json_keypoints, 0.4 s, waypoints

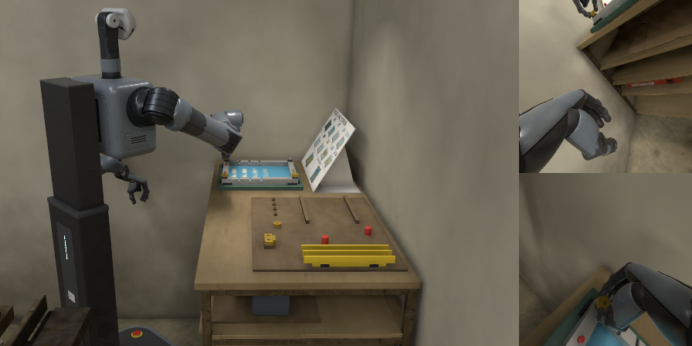R 644 85 944, -1 0 -100, 56 83 -1, 17, tips 16 30 123, 25 64 125, 6 63 124, -13 40 64. L 290 261 787, 1 0 -100, -100 0 -1, 30, tips 17 -24 124, 26 -70 125, 6 -70 125, -13 -41 66. Base. Camera -866 -1546 1597, 69 65 -31, 69 -72 1
{"right": {"points": [644.7, 85.4, 1064.3, 633.4, 69.8, 944.4, 653.9, 100.2, 944.1], "thumb": [16.2, 30.3, 122.6], "index": [25.0, 63.6, 124.7], "middle": [5.6, 63.1, 124.0], "ring": [-13.2, 40.2, 64.2]}, "left": {"points": [289.1, 261.6, 907.4, 264.9, 261.5, 787.3, 314.7, 261.4, 787.6], "thumb": [16.5, -23.7, 123.8], "index": [25.6, -70.1, 124.9], "middle": [5.6, -69.9, 124.9], "ring": [-13.1, -40.6, 66.5]}, "base": [0.0, 0.0, 0.000]}

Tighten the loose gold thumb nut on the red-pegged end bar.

{"right": {"points": [643.3, 86.7, 1064.3, 632.3, 85.1, 944.4, 653.5, 89.0, 944.3], "thumb": [20.4, 56.0, 112.8], "index": [24.0, 45.8, 118.8], "middle": [5.6, 48.2, 118.2], "ring": [-13.2, 40.3, 59.4]}, "left": {"points": [289.2, 261.9, 907.4, 264.8, 261.7, 787.2, 314.8, 261.7, 787.5], "thumb": [16.6, -23.5, 123.8], "index": [25.5, -70.1, 124.9], "middle": [5.6, -69.8, 124.4], "ring": [-13.4, -40.7, 66.0]}}
